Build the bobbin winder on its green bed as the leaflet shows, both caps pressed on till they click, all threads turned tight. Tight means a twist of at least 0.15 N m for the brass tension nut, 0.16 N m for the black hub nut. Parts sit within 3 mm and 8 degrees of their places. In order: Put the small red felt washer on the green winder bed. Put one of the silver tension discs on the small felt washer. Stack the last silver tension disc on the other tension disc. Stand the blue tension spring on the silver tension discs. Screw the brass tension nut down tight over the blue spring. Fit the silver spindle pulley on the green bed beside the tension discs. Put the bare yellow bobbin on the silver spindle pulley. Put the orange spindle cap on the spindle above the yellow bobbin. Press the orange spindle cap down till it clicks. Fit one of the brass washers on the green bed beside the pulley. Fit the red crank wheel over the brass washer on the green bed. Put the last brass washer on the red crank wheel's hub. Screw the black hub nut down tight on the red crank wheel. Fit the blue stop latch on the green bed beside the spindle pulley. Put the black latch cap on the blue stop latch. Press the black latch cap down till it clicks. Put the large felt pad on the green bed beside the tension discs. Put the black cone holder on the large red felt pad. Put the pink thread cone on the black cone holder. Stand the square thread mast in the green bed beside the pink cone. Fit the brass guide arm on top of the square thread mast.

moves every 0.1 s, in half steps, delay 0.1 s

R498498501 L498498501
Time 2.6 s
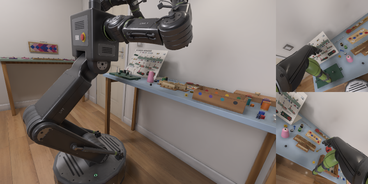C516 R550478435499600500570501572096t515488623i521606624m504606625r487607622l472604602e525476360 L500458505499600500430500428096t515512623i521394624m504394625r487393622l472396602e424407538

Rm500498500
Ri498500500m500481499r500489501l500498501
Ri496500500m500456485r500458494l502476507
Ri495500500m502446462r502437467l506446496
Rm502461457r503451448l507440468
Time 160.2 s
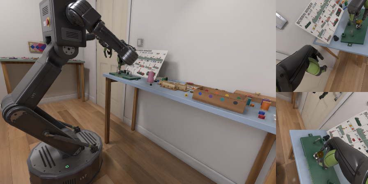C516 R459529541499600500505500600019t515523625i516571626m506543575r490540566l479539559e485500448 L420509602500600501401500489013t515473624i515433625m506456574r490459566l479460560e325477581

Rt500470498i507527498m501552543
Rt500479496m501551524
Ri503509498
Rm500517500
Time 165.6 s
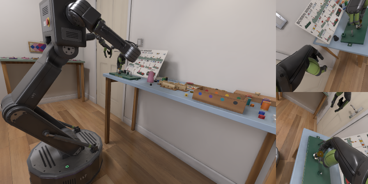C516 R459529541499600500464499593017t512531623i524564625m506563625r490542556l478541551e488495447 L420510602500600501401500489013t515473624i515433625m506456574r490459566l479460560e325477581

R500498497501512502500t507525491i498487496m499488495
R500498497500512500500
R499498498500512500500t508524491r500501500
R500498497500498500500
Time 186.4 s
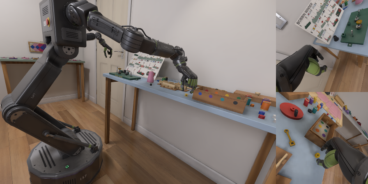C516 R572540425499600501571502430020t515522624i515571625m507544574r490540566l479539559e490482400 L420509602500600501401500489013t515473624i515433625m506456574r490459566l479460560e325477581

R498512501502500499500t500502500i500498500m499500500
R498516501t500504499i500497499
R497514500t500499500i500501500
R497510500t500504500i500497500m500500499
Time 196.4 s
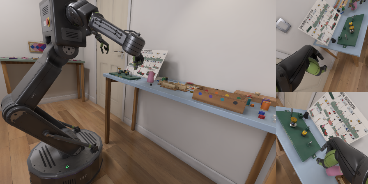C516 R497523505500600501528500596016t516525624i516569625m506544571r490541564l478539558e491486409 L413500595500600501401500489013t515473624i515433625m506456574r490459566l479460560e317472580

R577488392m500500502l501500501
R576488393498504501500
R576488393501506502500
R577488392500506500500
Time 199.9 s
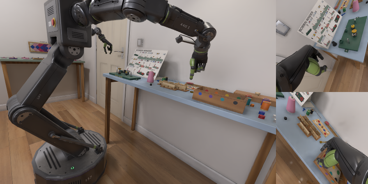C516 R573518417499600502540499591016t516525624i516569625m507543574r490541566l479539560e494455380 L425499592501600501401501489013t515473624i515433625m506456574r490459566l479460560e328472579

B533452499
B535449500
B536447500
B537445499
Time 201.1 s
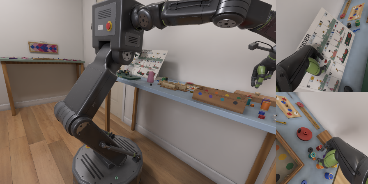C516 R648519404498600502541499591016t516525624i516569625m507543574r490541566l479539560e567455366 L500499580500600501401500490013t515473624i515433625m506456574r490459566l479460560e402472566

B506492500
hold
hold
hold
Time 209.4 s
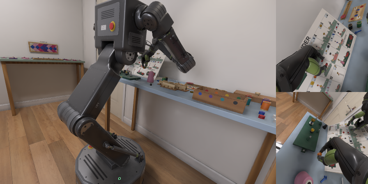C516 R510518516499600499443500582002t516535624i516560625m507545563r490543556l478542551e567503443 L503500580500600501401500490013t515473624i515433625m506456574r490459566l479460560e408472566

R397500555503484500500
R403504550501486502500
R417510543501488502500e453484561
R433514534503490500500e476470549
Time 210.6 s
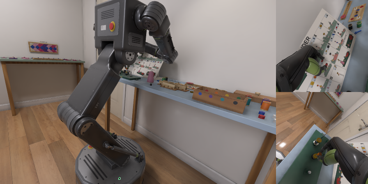C516 R475525534499600499428500570002t516535624i516560625m507545563r490543556l478542551e552494472 L503500580500600501401500490013t515473624i515433625m506456574r490459566l479460560e408472566

hold
hold
R503498493t500511496
hold
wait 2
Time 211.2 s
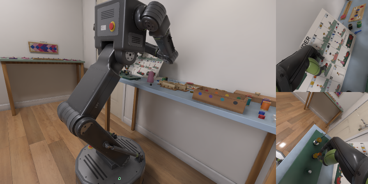C516 R476525534499600499428500570002t516535624i516559625m507545563r490543556l478542551e552494472 L503500580500600501401500490013t515473624i515433625m506456574r490459566l479460560e408472566

R499500496502500499500
R500502493505500496500e507490503
R500502493506500495500e512484503
R501504494e508484504
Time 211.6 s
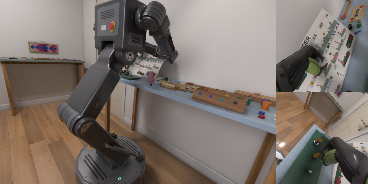C516 R476526533500600500428500570002t515535624i516559625m507545563r490543556l478542551e553493472 L503500580500600501401500490013t515473624i515433625m506456574r490459566l479460560e408472566

R502506496e507488503
R500504497e506486505
R500504497e506486505
R499502498e505486506
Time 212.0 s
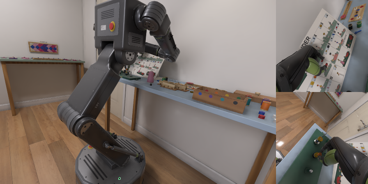C516 R476527533501600502428499570002t515535624i516559625m507545563r490543556l478542551e555490472 L503500580500600501401500490013t515473624i515433625m506456574r490459566l479460560e408472566

R500502497e504488505
R500502497
R500502497t502512497
R500506497
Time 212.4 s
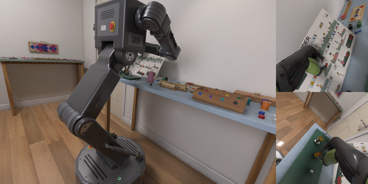C516 R476528533501600502428499570002t515535624i516559625m507545563r490543556l478542551e556488473 L503500580500600501401500490013t515473624i515433625m506456574r490459566l479460560e408472566

R500508497
R500498497
hold
hold
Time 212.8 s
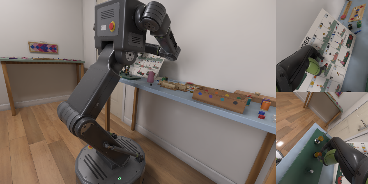C516 R476528533501600502428499570003t515534624i516559625m507545563r490543556l478542551e556488473 L503500580500600501401500490013t515473624i515433625m506456574r490459566l479460560e408472566

hold
hold
hold
R500496497
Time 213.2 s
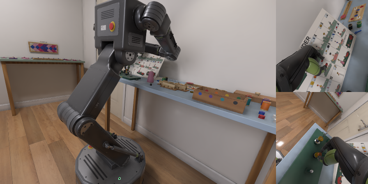C516 R476528533501600502428499570003t515534625i516559625m507545563r490543556l478542551e556488473 L503500580500600501401500490013t515473624i515433625m506456574r490459566l479460560e408472566

R499494498
R498494497
R498496497
hold
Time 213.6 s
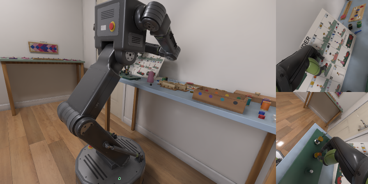C516 R476528533501600502428499570003t515534625i516559625m507545563r490543556l478542551e556488473 L503500580500600501401500490013t515473624i515433625m506456574r490459566l479460560e408472566

R499498498
hold
Rt503513496
hold
hold
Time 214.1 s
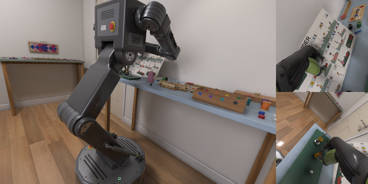C516 R475528533501600502428499570003t516534625i516559625m507545563r490543556l478542551e556488473 L503500580500600501401500490013t515473624i515433625m506456574r490459566l479460560e408472566

R499498498
hold
R499500498
R500502497
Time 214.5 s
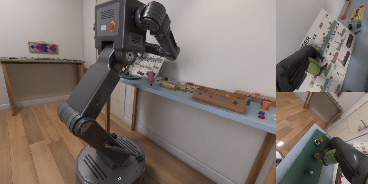C516 R475528533501600502428499570003t517534625i516559625m507545563r490543556l478542551e556488473 L503500580500600501401500490013t515473624i515433625m506456574r490459566l479460560e408472566

R500502497
R500502497
R500502497
R500504497
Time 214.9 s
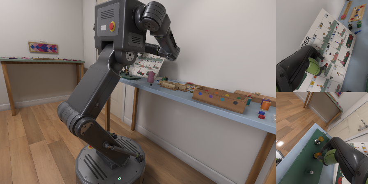C516 R475529533501600502428499570003t517534625i516559625m507545563r490543556l478542551e555488473 L503500580500600501401500490013t515473624i515433625m506456574r490459566l479460560e408472566

R500504497
hold
hold
hold
Rt500507498i500494498
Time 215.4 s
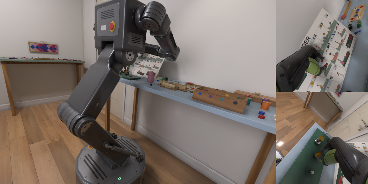C516 R475530533501600502428499570003t517534625i516559625m507545563r490543556l478542551e555489473 L503500580500600501401500490013t515473624i515433625m506456574r490459566l479460560e408472566

Rt501500500i500499500
Rt500498500i500502500
Rt500496500i500504500
Rt500494500i500506500m500500502r500499502l500499501
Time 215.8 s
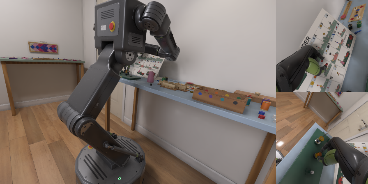C516 R475530533501600502428499570006t517532625i516561626m507545563r490543556l478542551e555489473 L503500580500600501401500490013t515473624i515433625m506456574r490459566l479460560e408472566

Rt499495500i499505500m500499507r500498505l501497503
Rm500499505r500499504l501498506
Rm500498505r500497504l500500504
R502496499498500501500t499500500m500499504r500498504l500500503
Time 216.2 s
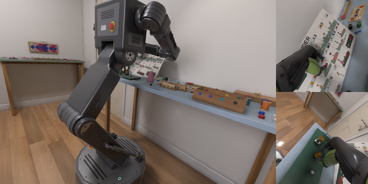C516 R475530533501600502428499570013t516527625i515567626m507543568r490542560l478540555e555489473 L503500580500600501401500490013t515473624i515433625m506456574r490459566l479460560e408472566

R503490500495500506500
R504486499495500506500r500500502l501500502
R505488496m499500502r500500502
R504490495l500500502
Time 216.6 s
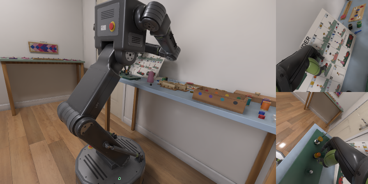C516 R476528534498600499428499570013t515527625i515567626m507542572r490540564l478540558e556488473 L503500580500600501401500490013t515473624i515433625m506456574r490459566l479460560e408472566

R504490492m500501502r500501502
R506490491m500501501l500499501
R506490491m500501501
R507492490l501500500
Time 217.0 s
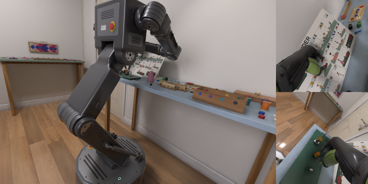C516 R477526532498600499428499570013t515527625i515567626m506543574r490540566l478539559e557488472 L503500580500600501401500490013t515473624i515433625m506456574r490459566l479460560e408472566

R507496490
R507496490
R507496490
R509500491
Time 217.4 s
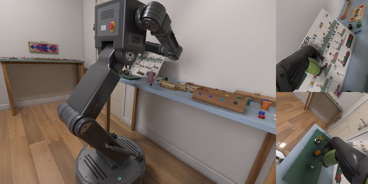C516 R478525531498600499428499570013t515527625i515567626m506543574r490540566l479539559e559487471 L503500580500600501401500490013t515473624i515433625m506456574r490459566l479460560e408472566

R507504493
R503506493
R499506496
R500508497
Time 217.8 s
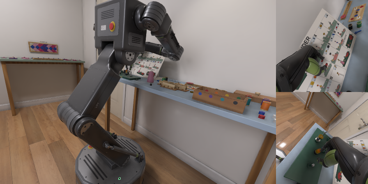C516 R480527530498600499428499570013t515527625i515567625m506543574r490540566l479539559e560488470 L503500580500600501401500490013t515473624i515433625m506456574r490459566l479460560e408472566

R500510497
R502512496
R502516496
R502518496
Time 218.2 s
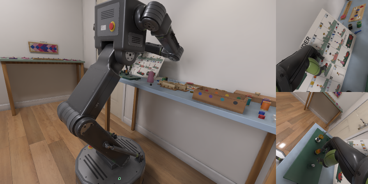C516 R479527530498600500428498570012t515527625i515565625m506543574r490540566l479539559e560489469 L503500580500600501401500490013t515473624i515433625m506456574r490459566l479460560e408472566

R502520496
R504522495
R505524494i499504502
R500498497500500500500i499505502
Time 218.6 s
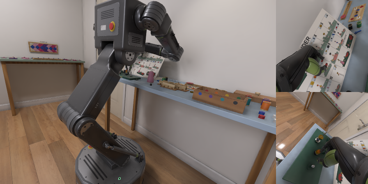C516 R479527530497600501428497570011t515527625i515563624m506543574r490540566l479539559e560489469 L503500580500600501401500490013t515473624i515433625m506456574r490459566l479460560e408472566

hold
Ri500504501
Ri500501500
Ri500500499
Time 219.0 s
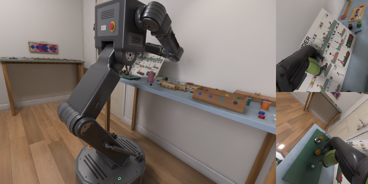C516 R479527531496600501428496570013t515527625i515567626m506543574r490540566l479539559e560489469 L503500580500600500401500490013t515473624i515433625m506456574r490459566l479460560e408472566

hold
hold
hold
R500486497t500498500i500503501
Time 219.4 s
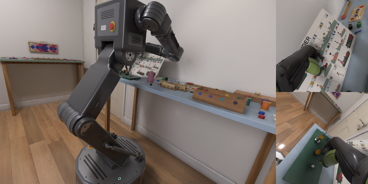C516 R479527530496600501428497570013t515527625i515567625m506543574r490540566l479539559e560489469 L503500580500600501401500490013t515473624i515433625m506456574r490459566l479460560e408472566

R505472496500502500500
R529470489500508500500i500502500
R561480478500516500500i500500499
R588488468500522500500
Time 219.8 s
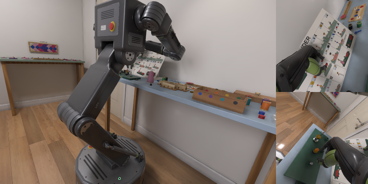C516 R483523529497600501431497573016t515525625i515570626m506543574r490540566l479539559e562487468 L503500580500600500401500490013t515473624i515433625m506456574r490459566l479460560e408472566

R603496462498526501500
R614502459498530501500
R617504457498534501500
R617506457498536501500
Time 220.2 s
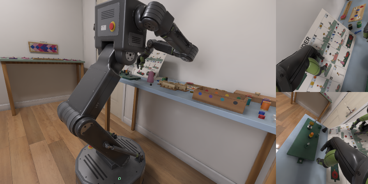C516 R507523522496600501448497586016t515525625i515569625m506543574r490540566l479539559e575487451 L503500580500600501401500490013t515473624i515433625m506456574r490459566l479460560e408472566

R618506459498536501500
R620506458498538501500e532482398
R619506456501538502500e523478402
R619506456501538502500e515478405
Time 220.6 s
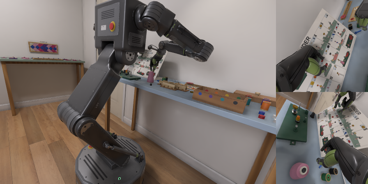C516 R533524513495600502475497597016t515525625i515569625m506543574r490540566l479539559e584485428 L503500580500600501401500490013t515473624i515433625m506456574r490459566l479460560e408472566

R619506456498540501500
R620504458498540501500
R618506459501540502500
R620506458501542502500
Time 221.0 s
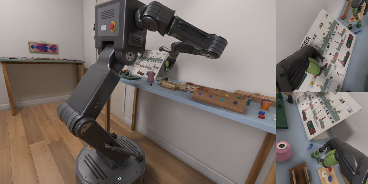C516 R560526505494600503505497600016t515525625i515569625m506543574r490540566l479539559e586480408 L503500580500600501401500490013t515473624i515433625m506456574r490459566l479460560e408472566

R619504456500542500500
R619504456500540500500
R617506457501540502500
R618506459501540502500
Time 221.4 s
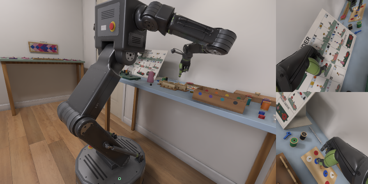C516 R586528496494600505535497593016t515525625i515569625m506543574r490540566l479539559e585476395 L503500580500600501401500490013t515473624i515433625m506456574r490459566l479460560e408472566

R618506459500538500500e499482481
R617504457500538500500
R617504457500538500500
R617506457500536500500
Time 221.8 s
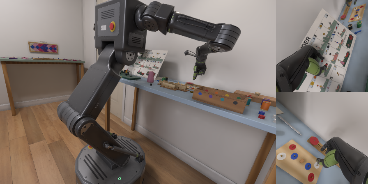C516 R612529488494600507561498579016t515525625i515569625m506543574r490540566l479539559e584473390 L503500580500600501401500490013t515473624i515433625m506456574r490459566l479460560e408472566

R615506458502534499500
R605508461502530499500
R593512465500526500500
R577516474500522500500
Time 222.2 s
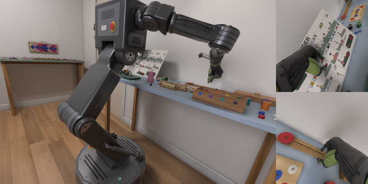C516 R637532479495600509579498562016t515525625i515569625m506543574r490540566l479539559e585473392 L503499580500600501401500490013t515473624i515433625m506456574r490459566l479460560e408472566

R559520479502518499500
R536524489500512497500
R516524495500506497500
R504516499
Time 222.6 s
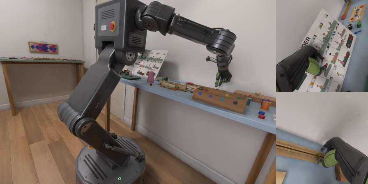C516 R649537476496599510585498552016t515525625i515569625m506543574r490540566l479539559e586476396 L503499580500600501401500490013t515473624i515433625m506456574r490459566l479460560e408472566

R499506498500502500500
R497500500
hold
hold
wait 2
